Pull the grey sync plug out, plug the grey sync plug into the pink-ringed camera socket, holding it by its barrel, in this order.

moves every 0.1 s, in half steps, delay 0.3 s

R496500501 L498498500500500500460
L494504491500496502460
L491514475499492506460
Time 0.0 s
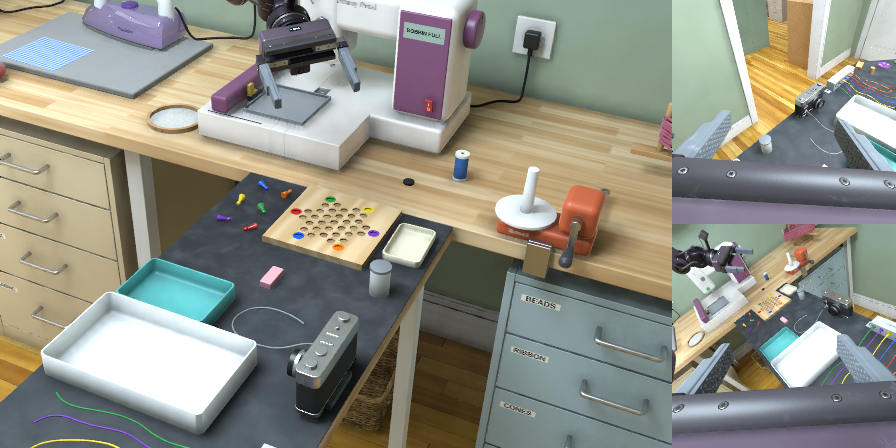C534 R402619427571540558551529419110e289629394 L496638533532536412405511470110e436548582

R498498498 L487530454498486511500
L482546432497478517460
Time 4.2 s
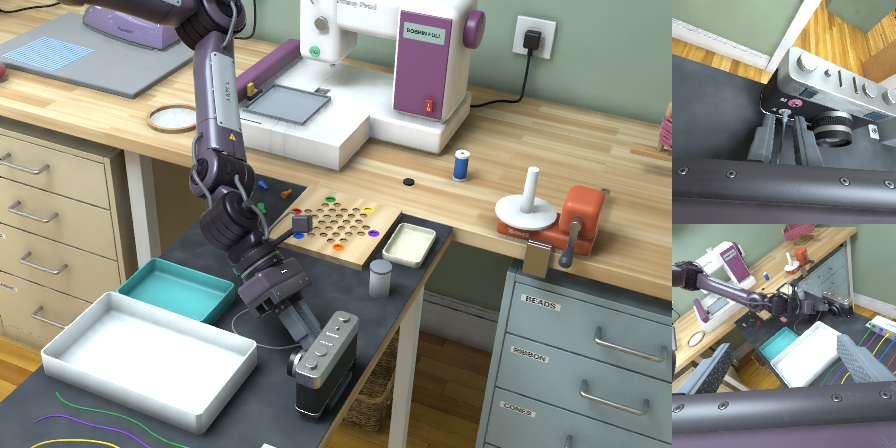C534 R402619426571540558551529419110e289629394 L499701464560560447462463415011e451624571

hold
L496498503
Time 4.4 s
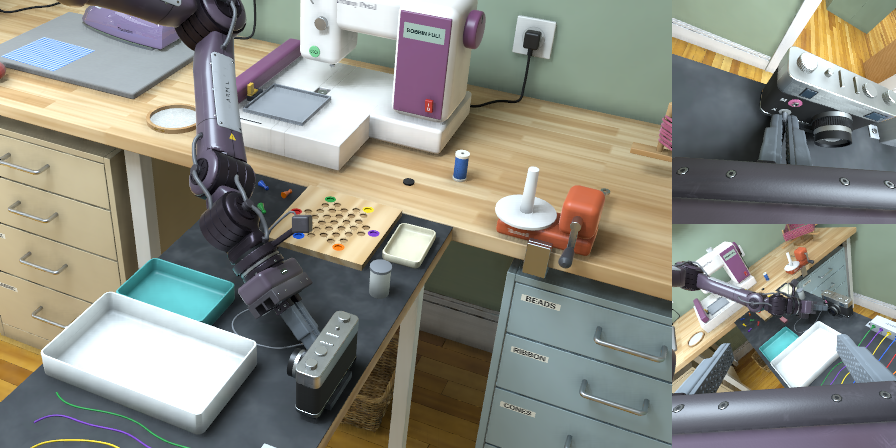C534 R402619426571540558551529419110e289629394 L499701464560560447462463415004e451624571

L493498504
L489498504
L487498507
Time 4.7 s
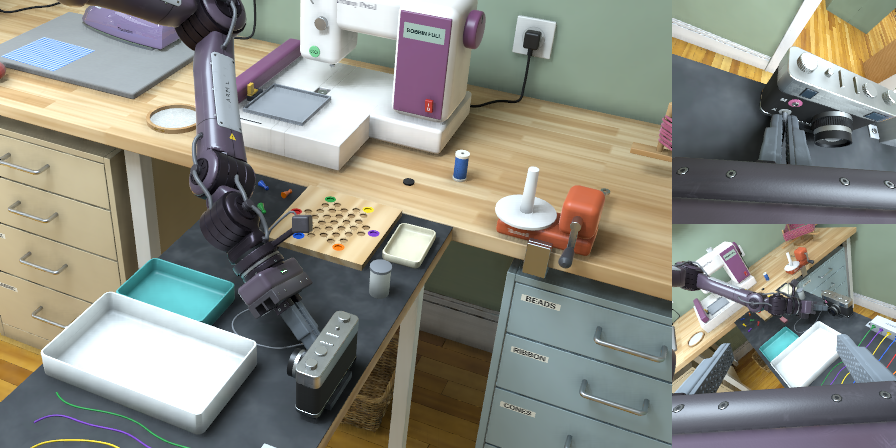C534 R402619426571540558551529419110e289629394 L499701464560560447462463415004e451624571

L485498507
L487498507
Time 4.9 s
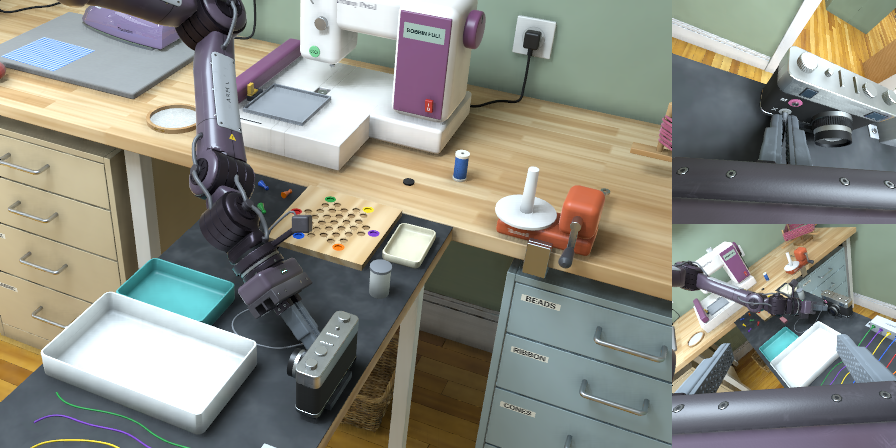C534 R402619426571540558551529419110e289629394 L499701464560560447462463415004e451624571

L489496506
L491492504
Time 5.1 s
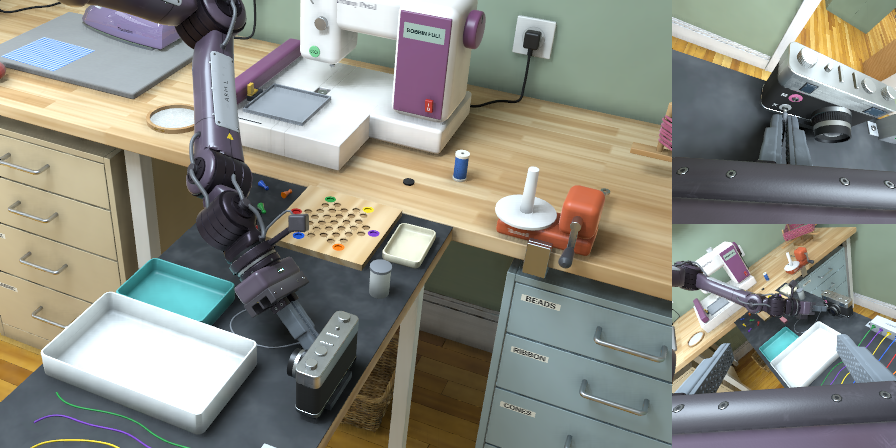C534 R402619427571540558551529419110e289629394 L498701465560560447462462415004e451623571

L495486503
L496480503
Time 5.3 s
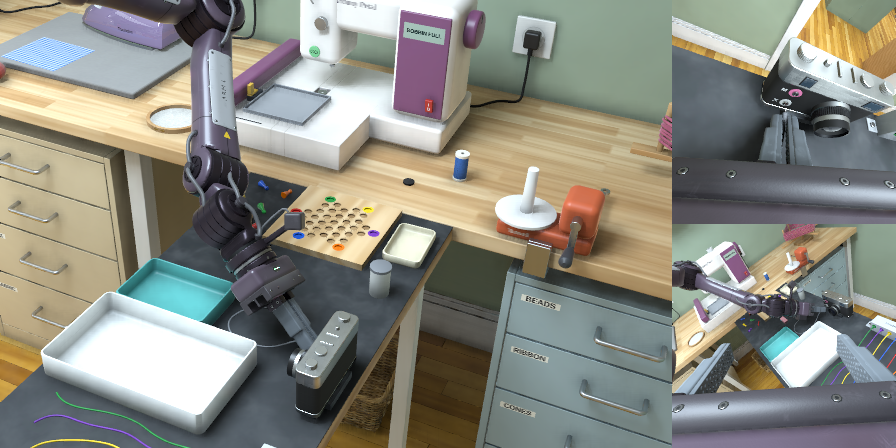C534 R402619427571540558551529419110e289629394 L496701466560560447462463415004e451623572

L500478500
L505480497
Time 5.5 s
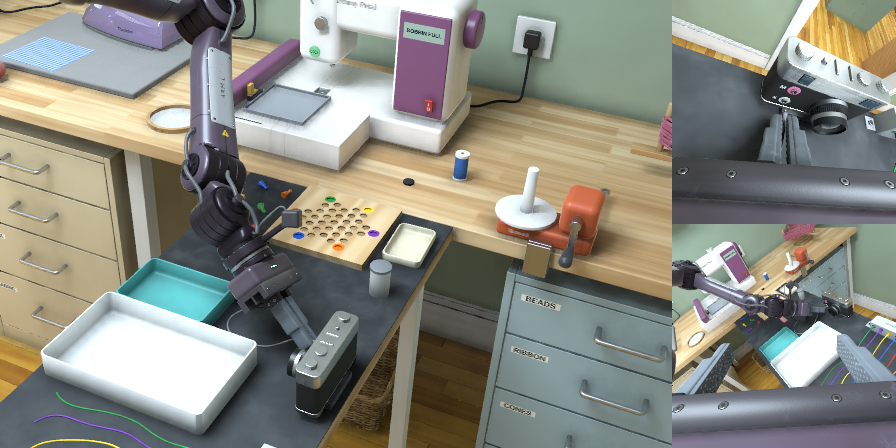C534 R402619426571540558551529419110e289629394 L496700466560560447462463415005e451622572

L507488496
L505494497
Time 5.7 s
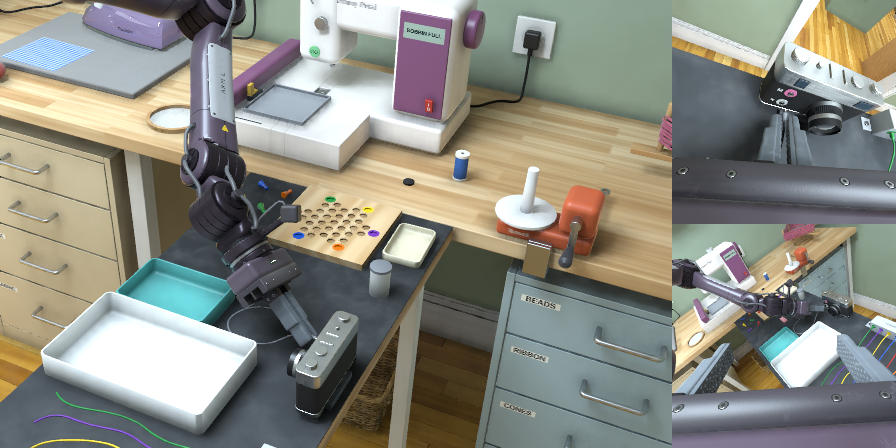C534 R402619426571540558551529419110e289629394 L495698466560560447462463415005e451621573

hold
hold
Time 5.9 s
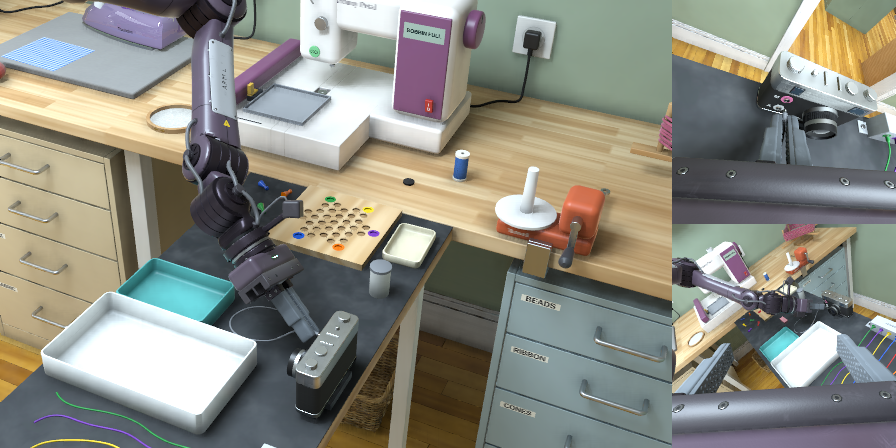C534 R402619427571540558551529419110e289629394 L497696466560560447462463415004e452620573

hold
L500498500
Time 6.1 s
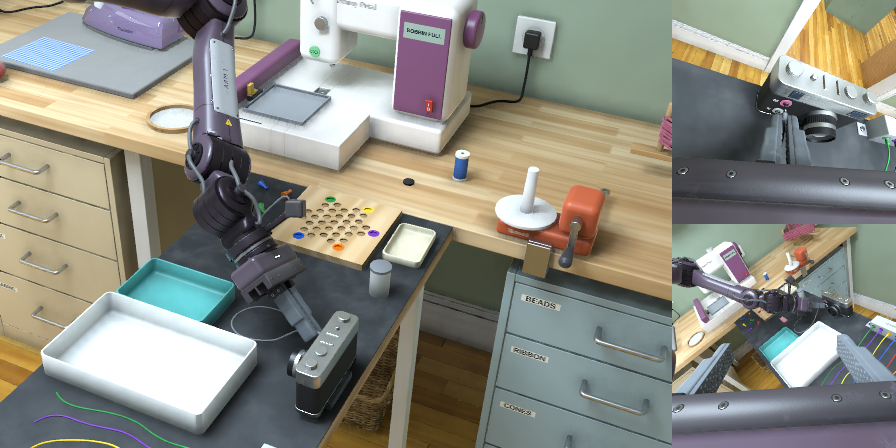C534 R402619426571540558551529419110e289629394 L497696465560560447462463415004e452620573

L504498499
L505498497
L504498497
L505498497
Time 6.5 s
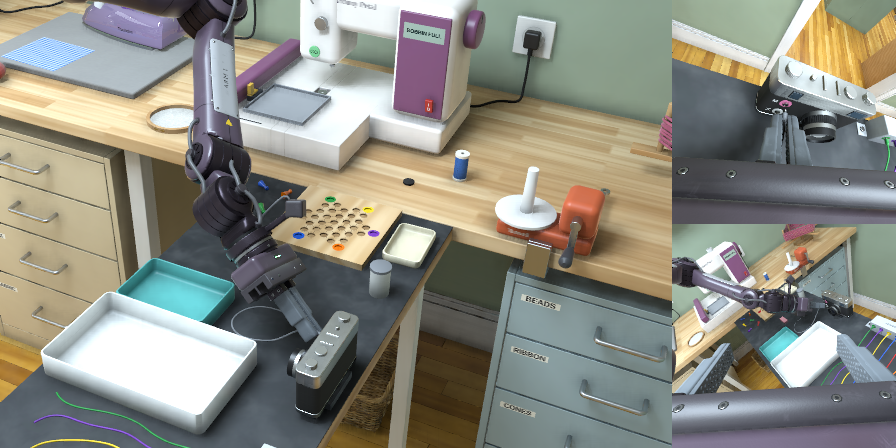C534 R402619426571540558551529419110e289629394 L497696465560560447462463415004e452620573

L507498496
L507498496
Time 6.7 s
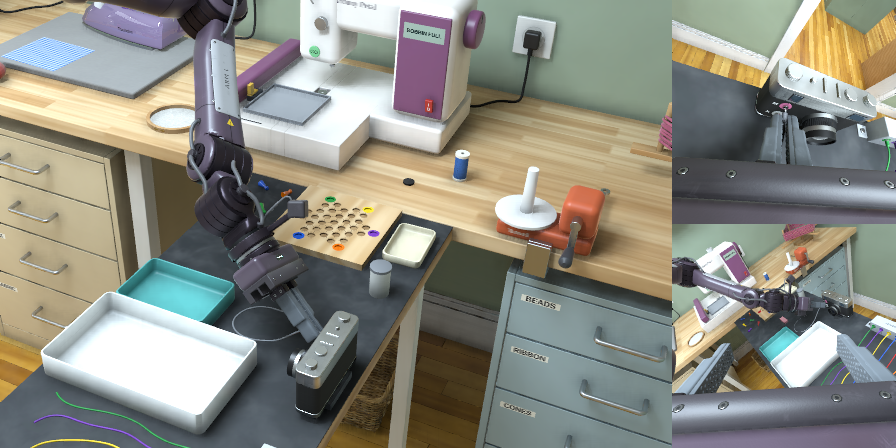C534 R402619427571540558551529419110e289629394 L498696465560560447462463415004e452620573

L511498496
L513498495
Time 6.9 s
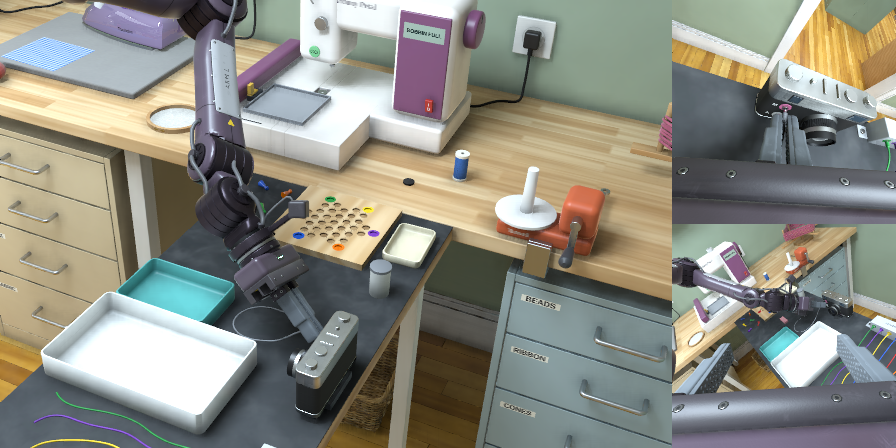C534 R402619427571540558551529419110e289629394 L498696465560560447462463415004e452620573

L511498496
L509498496
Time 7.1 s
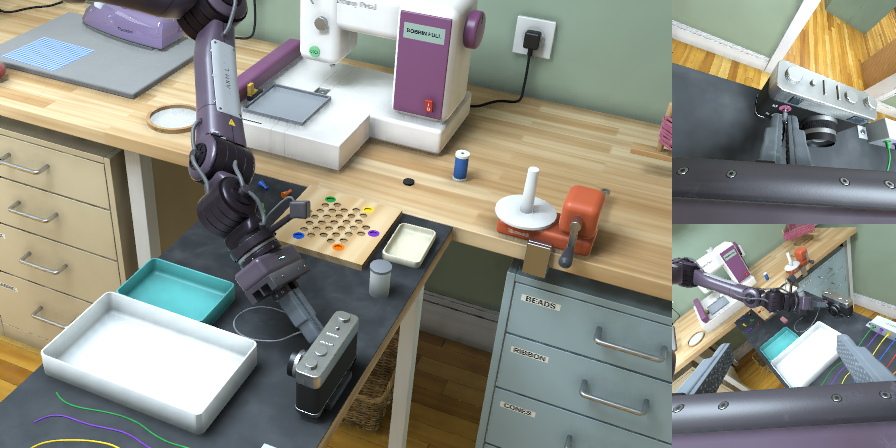C534 R402618427571540558551529419110e289629394 L499696465560560447462463415004e452620573

hold
L506498499
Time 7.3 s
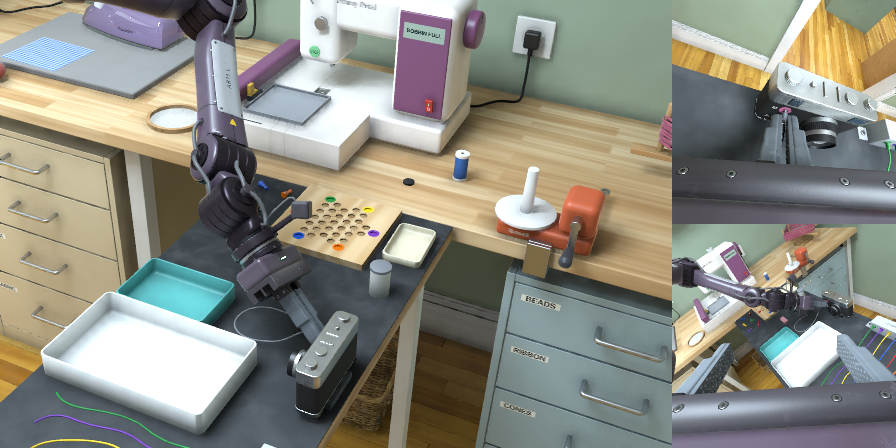C534 R402618427571540558551529419110e289629394 L499696464559560447462463415004e452621572

L502498500
hold
hold
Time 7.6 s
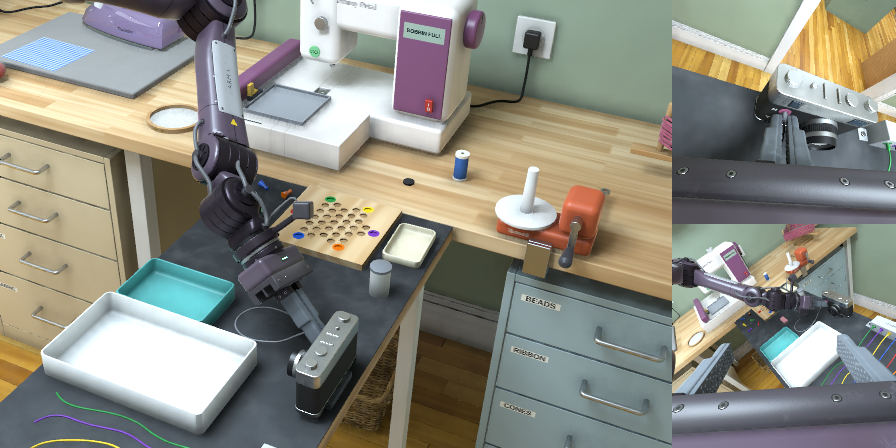C534 R402618427571540558551529419110e289629394 L499696464559560447462463415004e452621572

hold
L498498500
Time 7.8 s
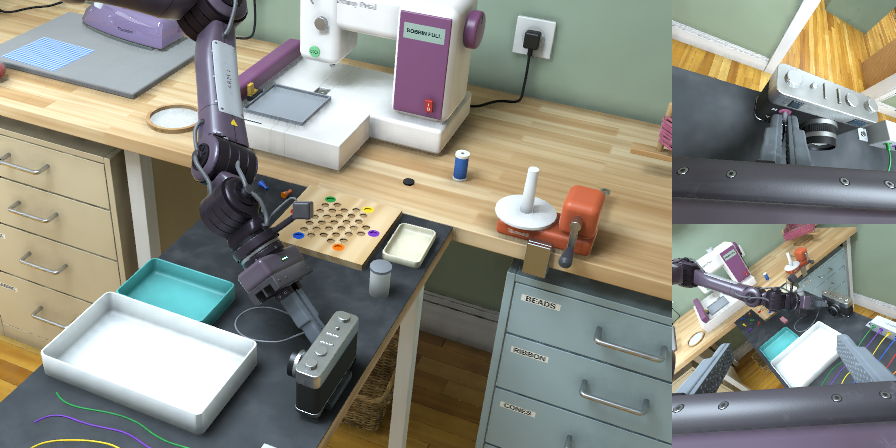C534 R402619426571540558551529419110e289629394 L499696464560560447462463415004e452621572

L496498501
hold
hold
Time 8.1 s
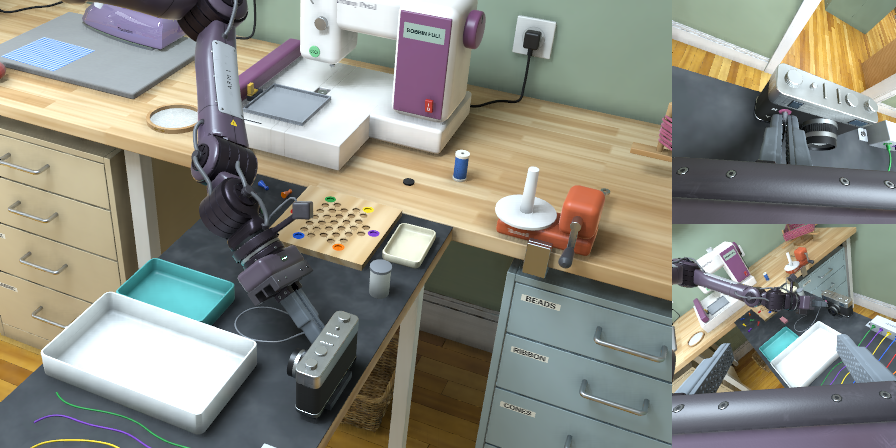C534 R402619427571540558551529419110e289629394 L499696464560560447462463415004e452621572

hold
hold
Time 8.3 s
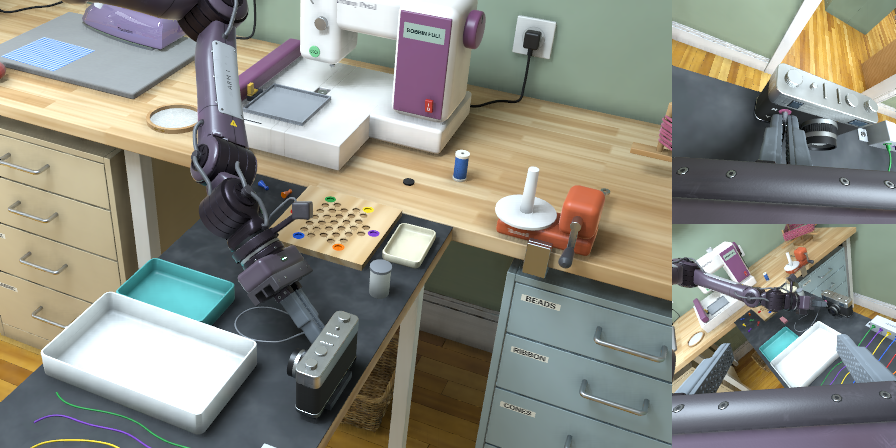C534 R402619426571540558551529419110e289629394 L499696464560560447462463415004e452621572

L498498500500500500516
L498498500500500500519
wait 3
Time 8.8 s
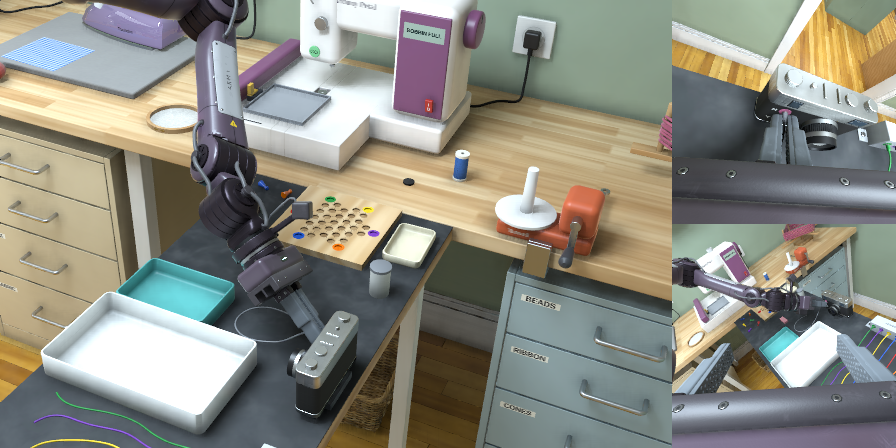C534 R402619427571540558551529419110e289629394 L499696464560560447462463415004e452621572

L498496502
L491492508
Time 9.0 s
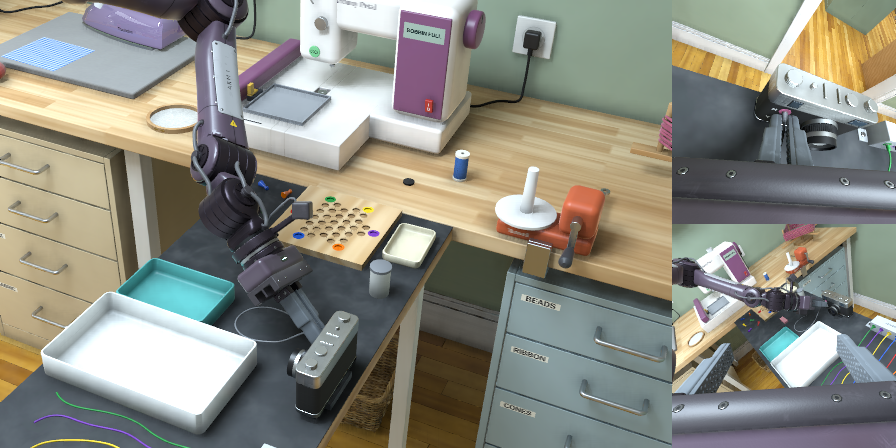C534 R402619427571540558551529419110e289629394 L499696464560560447462463415013e452621572

L482486514
L474478522
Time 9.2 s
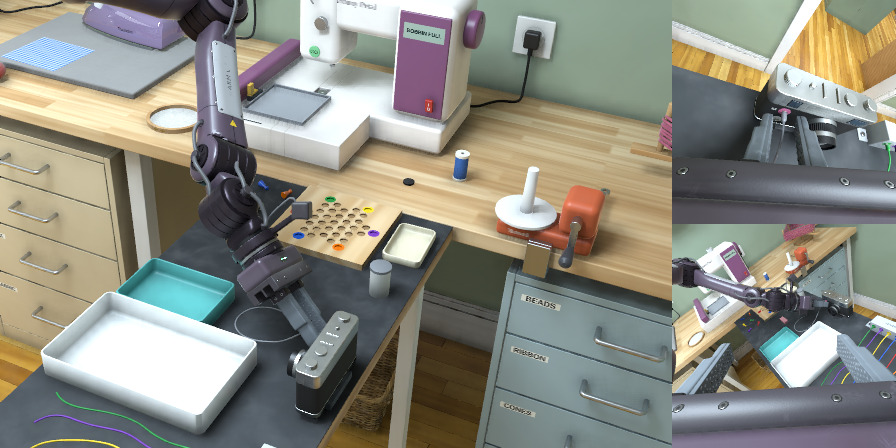C534 R402619426571540558551529419110e289629394 L499696464560560447462463415023e452621572

L467470529500500498540
L460462535500500498540
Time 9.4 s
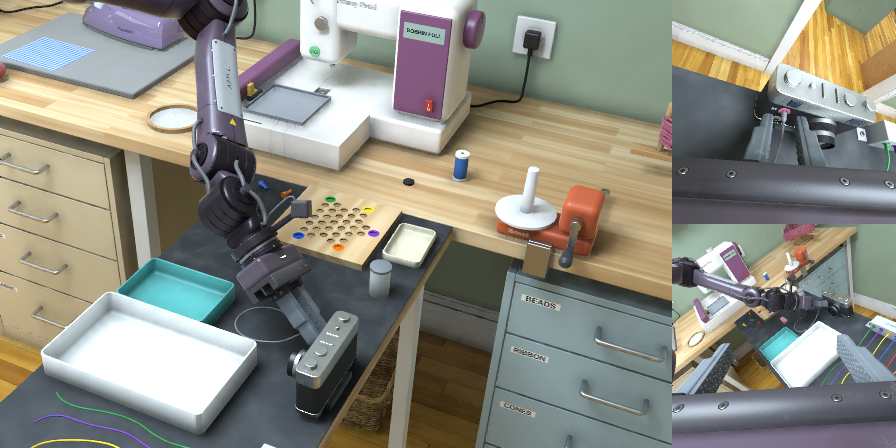C534 R402619426571540558551529419110e289629394 L499695465560560447462463415023e452620573

L456454535500500500540
L456450535500500500540
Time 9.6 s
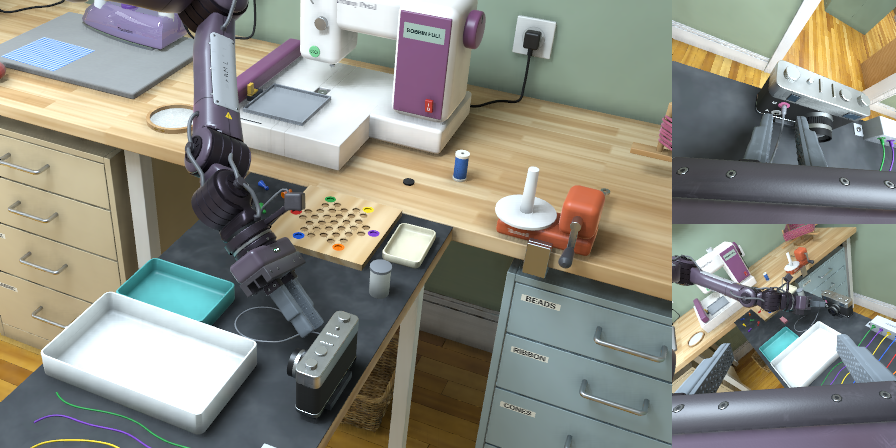C534 R402619426571540558551529419110e289629394 L496693467560560447462463415023e452617575

L458450535500500500540
L469460527500500500540
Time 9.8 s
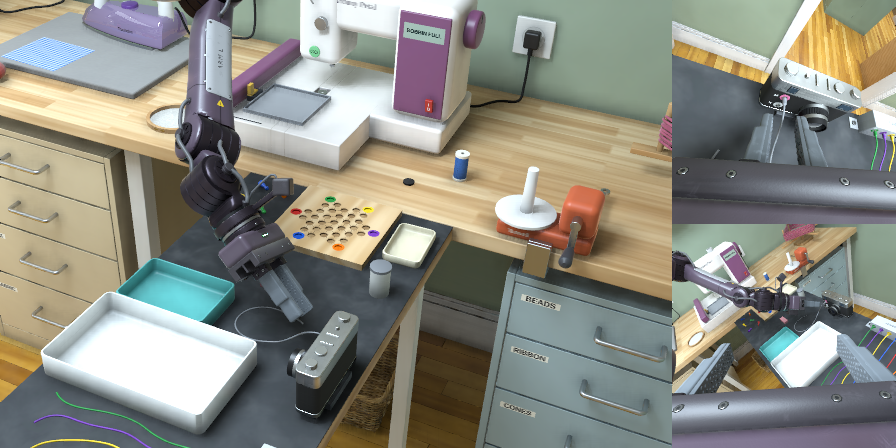C534 R402619427571540558551529419110e289629394 L492689471560559447462463415023e452612578

L481474516500500500540
L489488508500500500540
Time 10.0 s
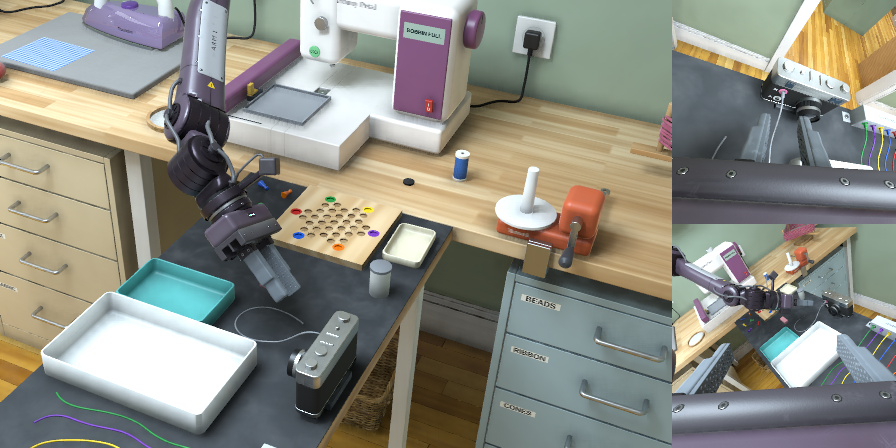C534 R402619427571540558551529419110e289629394 L487683475560559447462463415036e451605581

L496496503500500500540
L498498500500500500531
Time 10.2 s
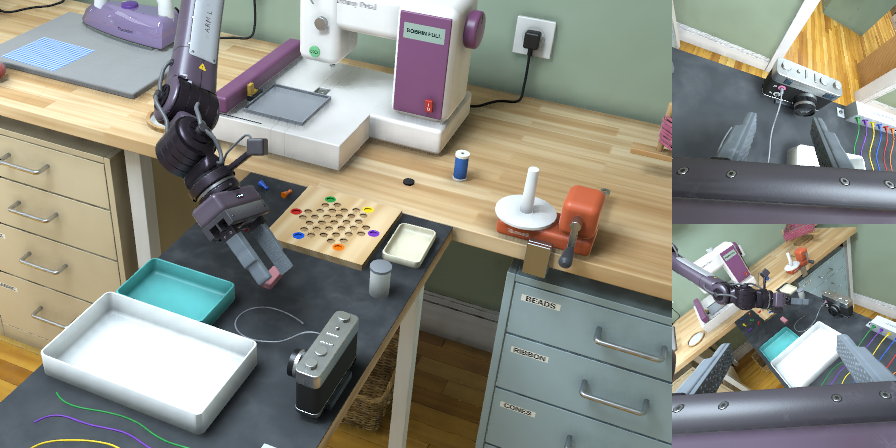C534 R402619427571540558551529419110e289629394 L483679478560560447462463415063e451598583

L500498500
hold
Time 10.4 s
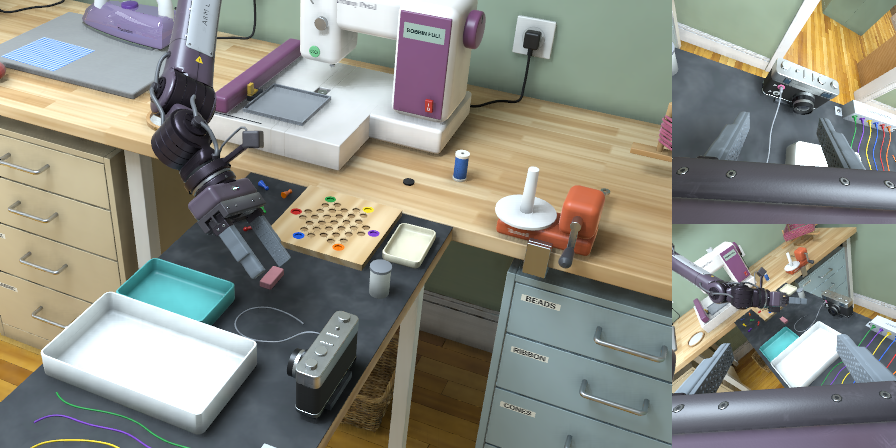C534 R402619426571540558551529419110e289629394 L482677479560560447462463415079e451596584

hold
hold
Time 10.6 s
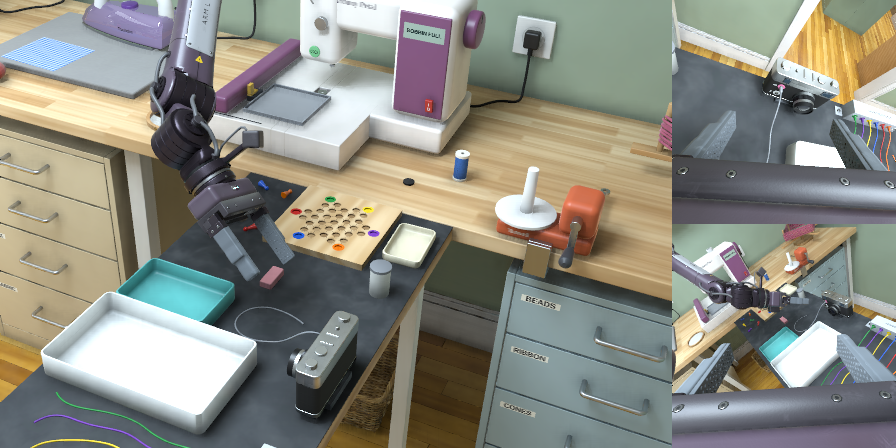C534 R402619426571540558551529419110e289629394 L482677479560560447462463415108e451596584

hold
hold
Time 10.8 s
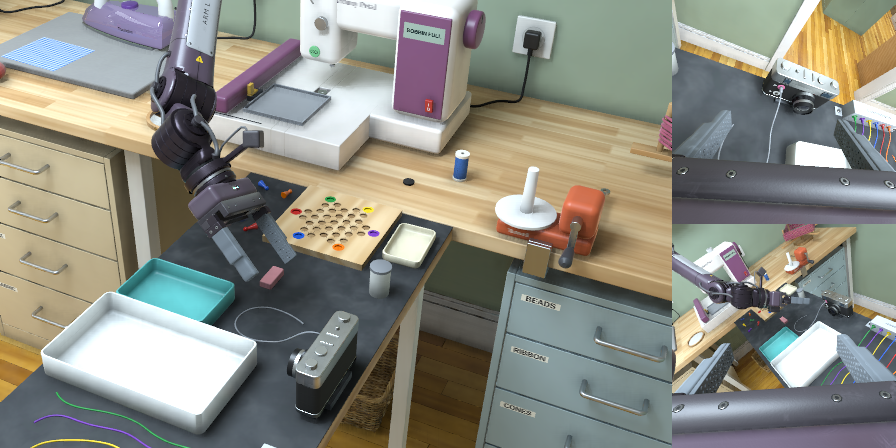C534 R402619426571540558551529419110e289629394 L482677479560560447462463415110e451596584

hold
hold
